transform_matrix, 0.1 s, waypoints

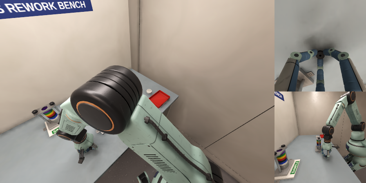R 332 347 864, 1 0 -100, 64 77 1, 19, tips 0 -17 146, 16 8 146, -15 9 146. Base. Camera 47 175 1515, 64 -31 -70, -43 -90 0
matrix: -0.765 0.643 0.007 0.332 0.643 0.765 0.002 0.347 -0.004 0.006 -1.000 0.864; gripper: 0.019; thumb: 0.000 -0.017 0.146; index: 0.016 0.008 0.146; middle: -0.015 0.009 0.146
base: 0.000 0.000 0.000

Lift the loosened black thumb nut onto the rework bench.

matrix: -0.766 0.643 0.007 0.333 0.643 0.766 0.003 0.348 -0.004 0.006 -1.000 0.864; gripper: 0.005; thumb: 0.000 -0.008 0.142; index: 0.006 0.000 0.140; middle: -0.005 0.003 0.141
